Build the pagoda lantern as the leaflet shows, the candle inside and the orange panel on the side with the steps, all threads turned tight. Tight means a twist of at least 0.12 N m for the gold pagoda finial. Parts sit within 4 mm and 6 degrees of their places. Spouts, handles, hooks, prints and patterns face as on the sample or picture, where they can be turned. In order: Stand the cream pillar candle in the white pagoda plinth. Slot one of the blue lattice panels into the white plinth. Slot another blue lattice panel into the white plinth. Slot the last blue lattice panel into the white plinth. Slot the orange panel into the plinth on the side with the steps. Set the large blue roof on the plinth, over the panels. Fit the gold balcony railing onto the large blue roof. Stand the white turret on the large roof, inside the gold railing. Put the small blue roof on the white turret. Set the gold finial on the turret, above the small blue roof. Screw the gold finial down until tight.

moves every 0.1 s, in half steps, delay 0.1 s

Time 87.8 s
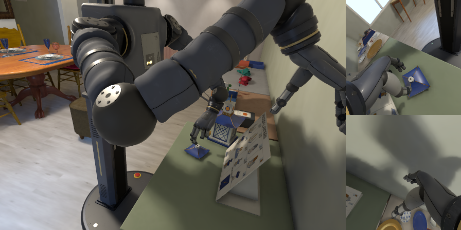C527 R568537339500600500592500461096t515488623i521606624m504606625r487607622l472604602e484531318 L537626446500600500565500576053t515488624i523419625m507419625r490460566l479461559e550558538

hold
L500512500t500491500i500505500m500508500
L500526500t500489500m500510500
L498532501t500495500m500504500
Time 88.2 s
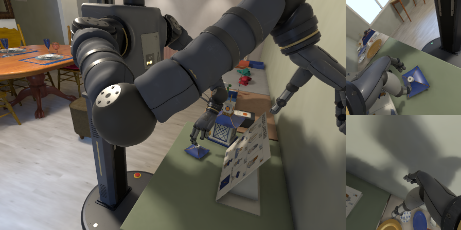C527 R568537339500600500592500461096t515488623i521606624m504606625r487607622l472604602e484531318 L537628446500600500565500576046t515484624i523422625m507423625r490460566l479461559e549559538

L500530500t500497500i500504500m500504500
L500526500t500498500i500504500
L500520500i500504500
L500512500t500499500i501500500
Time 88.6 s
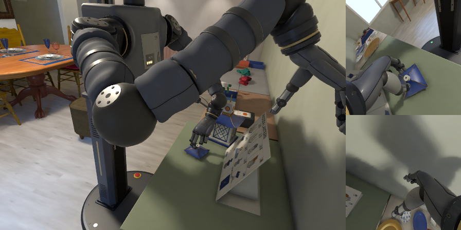C527 R568537339500600500592500461096t515488623i521606624m504606625r487607622l472604602e484531318 L536634446500600500565500576035t515478624i523427625m507429625r490460566l479461559e548561537

Lt501492499i500503500m500504499r500500499l500499499
Lt500498500i500501500m500501500r500499500l501500500
Lt501491498i499505499m500504499r500500498l500500499
Lt500499501i500503501m500502501r500500501l500500501
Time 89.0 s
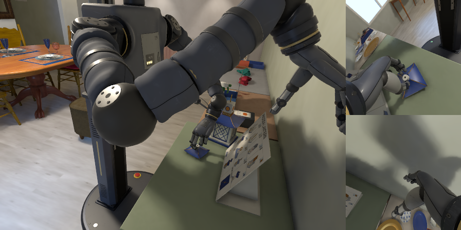C527 R568537339500600500592500461096t515488623i521606624m504606625r487607622l472604602e484531318 L536635446500600500565500576028t515474624i523429625m507431625r490460565l479461559e548562537

Lt500491501i500510501m500510501
Li501510501m500509501
Lt500498499i500502499m500502499
Lt500494497i500500498m499501498r500500498l501500499
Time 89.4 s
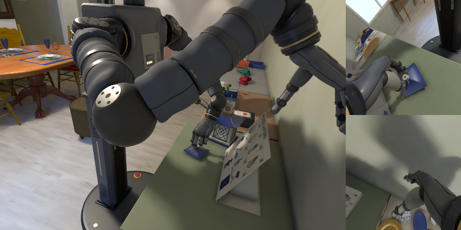C527 R568537339500600500592500461096t515488623i521606624m504606625r487607622l472604602e484531318 L536635446500600500565500576014t515468625i524438626m507439626r490460566l478461560e548562537

Lt501488495i499503498m499503497r500500497l501500497
Lt501486495i499506498m500506497
Li499507498r500500497l501500497
Lt501488496i499509497m500507497r500500497
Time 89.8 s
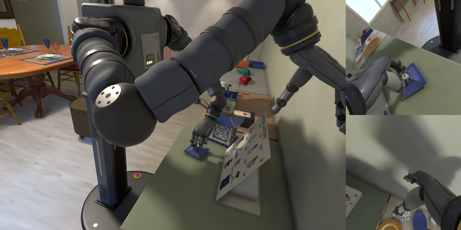C527 R568537339500600500592500461096t515488623i521606624m504606625r487607622l472604602e484531318 L536635446500600500565500576012t516464623i524437625m506439624r490460563l479461557e548562537

Ll501500498
Lt501487496m499507498r500500497l500500498
L500496500t501486496i498509498l500500498
L500484500r500499497l500500498
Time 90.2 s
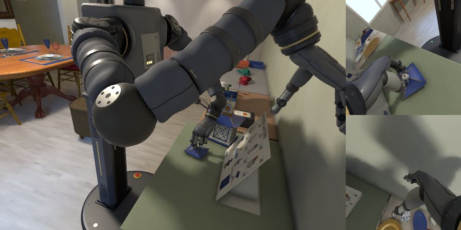C527 R568537339500600500592500461096t515488623i521606624m504606625r487607622l472604602e484531318 L536635446500600500565500576011t516465623i524438625m506440624r490460560l479461554e548562537

L501466502t501485495i498510497m500507497l500499498
L505444506
L512426511t501484494i498511496m500508497r500499498l500499499
L523412517e512450527
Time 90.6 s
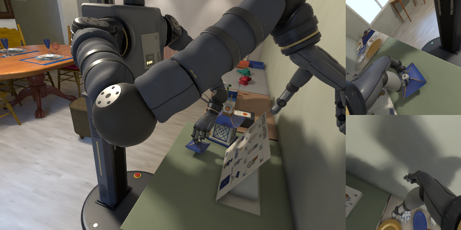C527 R568537339500600500592500461096t515488623i521606624m504606625r487607622l472604602e484531318 L537626447500600500565500576010t516465623i524438625m506440624r490459558l479460552e549559539

L532404525501498502500e510442531
L537400531501496502500r499499499l500499499e504440536
L539402533
L540402534500498500500
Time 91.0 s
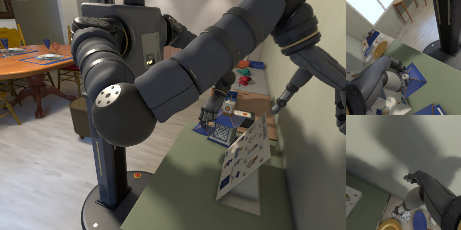C527 R568537339500600500592500461096t515488623i521606624m504606625r487607622l472604602e484531318 L544606453500600500563500577010t516465623i524438625m505440624r490458556l478459551e551547545

L541402533500496500500
L541402533
L541404533501496502500
L545406535
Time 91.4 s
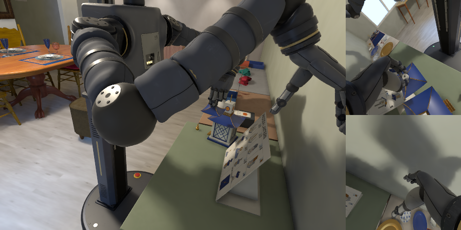C527 R568537339500600500592500461096t515488623i521606624m504606625r487607622l472604602e484531318 L553584460500600500562500579010t516465623i524438625m505440624r490458556l478458551e549537552

L549410539500496500500t500484494r500499500
L559424547500496500500
L565442555500496500500
L565474552500494500500
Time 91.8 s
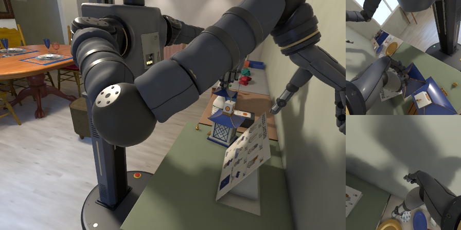C527 R568537339500600500592500461096t515488623i521606624m504606625r487607622l472604602e484531318 L564567469500600499559500581010t515465623i524438625m505440624r490457556l478458551e546529556

L557504546
L536524530503498500500
L517526514
L505520503
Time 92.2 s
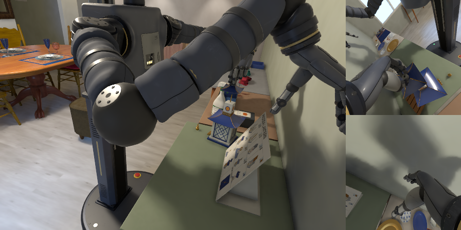C527 R568537339500600500592500461096t515488623i521606624m504606625r487607622l472604602e484531318 L574567478500600499557501582010t515465623i524438625m505440625r490457556l478458551e544528558

L502510499
hold
L500500500
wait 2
L498502501498504501500
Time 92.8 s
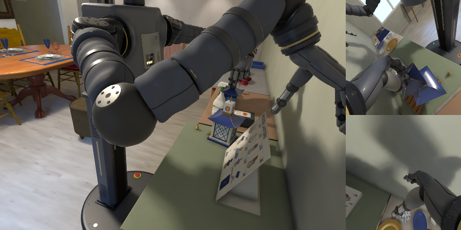C527 R568537339500600500592500461096t515488623i521606624m504606625r487607622l472604602e484531318 L575570478500600500557500582010t515465623i524438625m505440625r490457556l478458551e544528558

L500506503497508503500e503496497
L500508503497510503500
L503508503497510503500
L501510502
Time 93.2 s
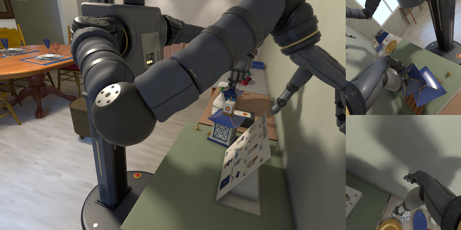C527 R568537339500600500592500461096t515488623i521606624m504606625r487607622l472604602e484531318 L574570478499600499560502580010t515465623i524438625m505440625r490457556l478458551e545528558

L500512500t501485495i498512496m501507498
L498512501
L498512501
hold
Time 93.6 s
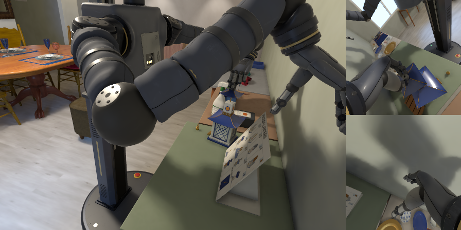C527 R568537339500600500592500461096t515488623i521606624m504606625r487607622l472604602e484531318 L574573479498600498563503578010t515465624i524439625m506440625r490457556l478458551e545529557

hold
L501508502
hold
L501506502
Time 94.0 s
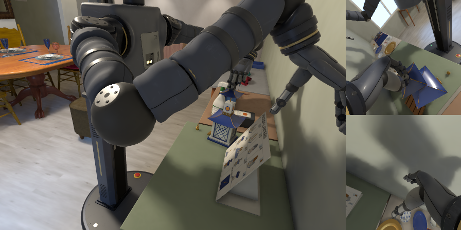C527 R568537339500600500592500461096t515488623i521606624m504606625r487607622l472604602e484531318 L574573479498600497563503578010t515465624i524439625m507441625r490457556l478458551e545529557

L501500502
L501492502
L501486502
L500482500t503484494
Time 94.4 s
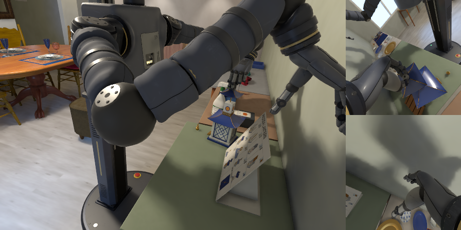C527 R568537339500600500592500461096t515488623i521606624m504606625r487607622l472604602e484531318 L575573479498600498563503578011t514465624i524439625m507440625r490457556l478458551e545529557

L499486498
Lt503489497i498508497m499504498
L500500500
hold
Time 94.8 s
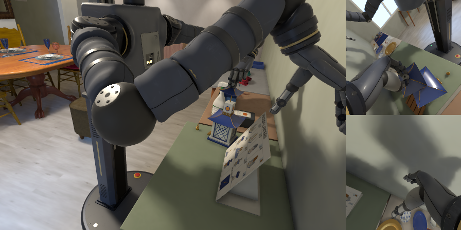C527 R568537339500600500592500461096t515488623i521606624m504606625r487607622l472604602e484531318 L574570479498600498563503578011t514466624i524439625m507440625r490457556l478458551e545528557

hold
L498502501499496498500
L498504501499490496500t502487496
L498504501498488494500t502486495
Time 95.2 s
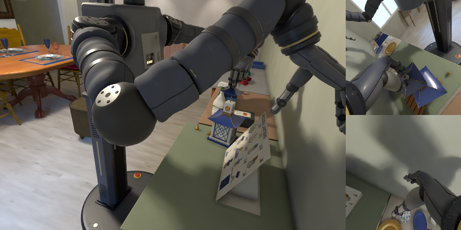C527 R568537339500600500592500461096t515488623i521606624m504606625r487607622l472604602e484531318 L575570479498600497562503578012t515467624i523439625m506441625r490457556l478458551e545528558

L499504498498488494500
L500508500i499509497
L500512500t502486496m500505498
L500514500i499510497
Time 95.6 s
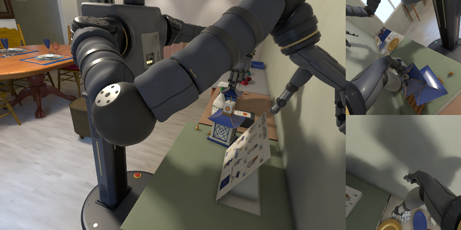C527 R568537339500600500592500461096t515488623i521606624m504606625r487607622l472604602e484531318 L575572479502600496556502583011t515466624i523439625m506440625r490457556l478458551e542527560

L500512500
L499508498t502485495
L499502498i498510496
Lt502484495i498511496
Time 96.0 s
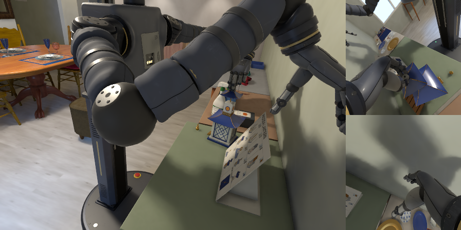C527 R568537339500600500592500461096t515488623i521606624m504606625r487607622l472604602e484531318 L575574479502600496556502583011t515466624i524439625m506440625r490457556l478458551e542527560

Lm500506497
L500502500t502483494
L500514500500504500500
L500528500501508502500
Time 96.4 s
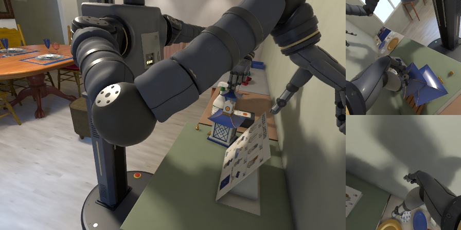C527 R568537339500600500592500461096t515488623i521606624m504606625r487607622l472604602e484531318 L575574479502600496556502583011t515466624i524439625m506441625r490457556l478458551e542527560

L500534500503508500500
L500532500503508500500
L500526500502506499500
L499518498502504499500
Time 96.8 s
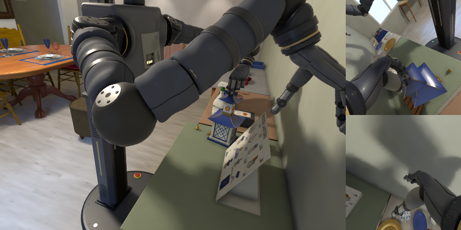C527 R568537339500600500592500461096t515488623i521606624m504606625r487607622l472604602e484531318 L575580479502600498560501580011t515466624i524439625m506441625r490457556l478458551e544530558

L500508500
L500502500500502500500
hold
hold
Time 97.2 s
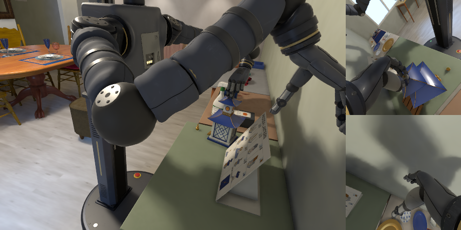C527 R568537339500600500592500461096t515488623i521606624m504606625r487607622l472604602e484531318 L575583479502600498562500578010t515466624i524439625m506441625r490457556l478458551e544531558

Lt501492497i499506498m500503499
L500498500t500501500i500501500m500501500
L500494500t500501500i500498500m500498500
L500490500t500502500i500497500m500497500
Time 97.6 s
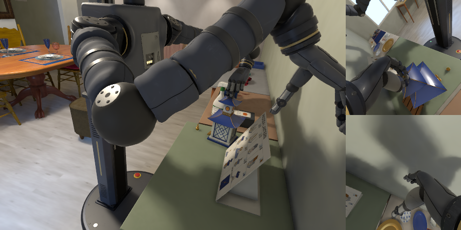C527 R568537339500600500592500461096t515488623i521606624m504606625r487607622l472604602e484531318 L575583479502600498563500578013t515468624i524439625m506440625r490457556l478458551e544531558

L500480500t500503500i500496500m500496500
L498472501t500508500i500492500m500491500r500501502l500501501
L498478501t500510500i500492500m500490500r500500504l501503503
Lr500501504l501502505
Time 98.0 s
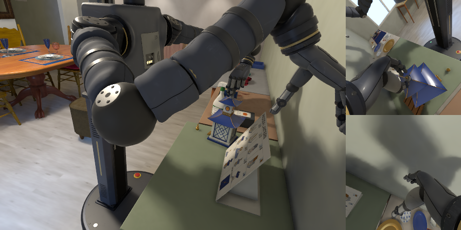C527 R568537339500600500592500461096t515488623i521606624m504606625r487607622l472604602e484531318 L575579479502600498563500578025t515473624i524432625m506433625r490458557l478459551e544530558

Lr500503504
Lr500502504l500500502
Lr500502504l500500502
R500492500 L500492500r500500502e503490497
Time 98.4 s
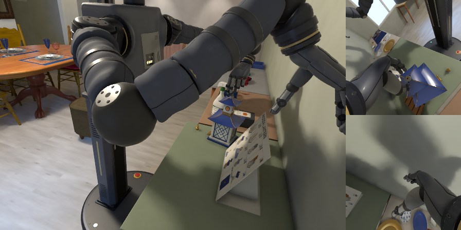C527 R568537339500600500592500461096t515488623i521606624m504606625r487607622l472604602e484531318 L575578479502600498563500578036t515479624i524428625m506428625r490460563l478461556e544530558

R500480500e500480500 L500480500r500500502l501500502e502476499
R500464500e500466500 L500466500e500462500
R498454501e500456500 L500454500r500500502l500500502e500456500
R498444501e503450500 L500444500e500452500
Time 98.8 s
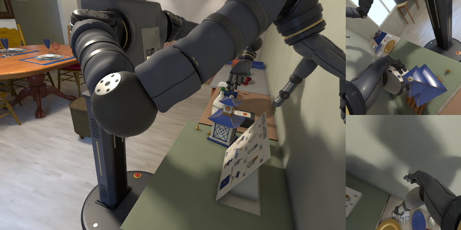C527 R569532339500600500592500461096t515488623i521606624m504606625r487607622l472604602e485527318 L575573479502600498563500578036t515479624i524428625m506428625r490460565l479461558e544525558

R500444500e503448500 L499444498l500500501e500452500
R500452500e500452500 L500452500e500454500
R500456500e500456500 L500456500e500454500
R499454498e500456500 L500456500e500454500
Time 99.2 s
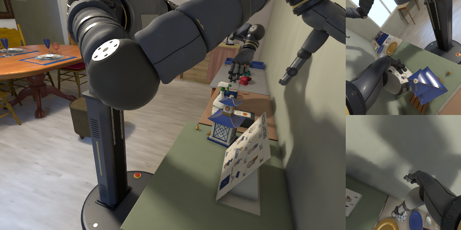C527 R568520339500600500592500461096t515488623i521606624m504606625r487607622l472604602e485516318 L575561479502600498563500578036t515479624i524428625m506428625r490460566l478461559e544515558

R499454498e500456500 L498454501e500454500
R500458500e499456498 L498456501e500458500
R500462500e500460500 L500460500e500462500
R500460500e500462500 L500462500e502460499
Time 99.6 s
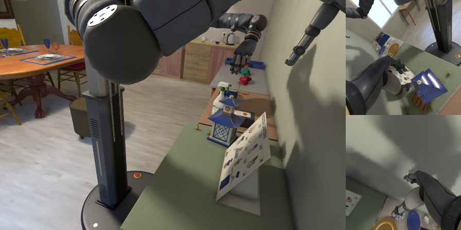C527 R568511339500600500592500461096t515488623i521606624m504606625r487607622l472604602e485507318 L575552479502600498563500578036t515479624i524428625m506428625r490460566l478461559e544505558

R500466500e500464500 L500466500e500462500
R498476501e496470498 L500476500e500466500
Re494484500 Le500480500
R500498500
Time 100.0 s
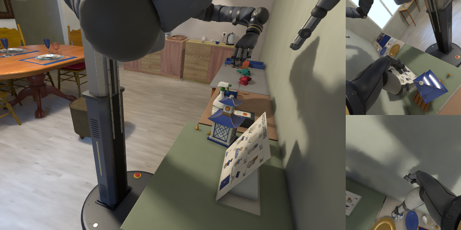C527 R568505339500600500592500461096t515488623i521606624m504606625r487607622l472604602e485499318 L575546479502600498563500578036t515479624i524428625m506428625r490460566l478461559e544497558

hold
hold
hold
B500500501
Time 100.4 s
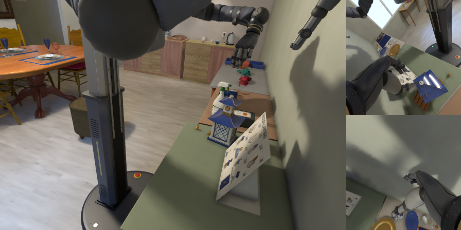C527 R569505339500600500592500461096t515488623i521606624m504606625r487607622l472604602e484499318 L575546479502600498563500578036t515479624i524428625m506428625r490460566l478461559e544497558

B499500505
B498500512
B497500522
B496500531
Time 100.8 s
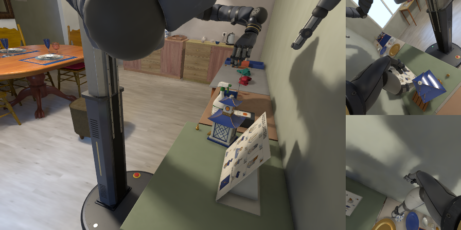C527 R570505342500600500593500463096t515488623i521606624m504606625r487607622l472604602e486499318 L573546481502600498561500579036t515479624i524428625m506428625r490460566l478461559e542497559

R501498504 L498498504 B494500539
B493500546
B492500553
R498498501 L498500501 B491500559
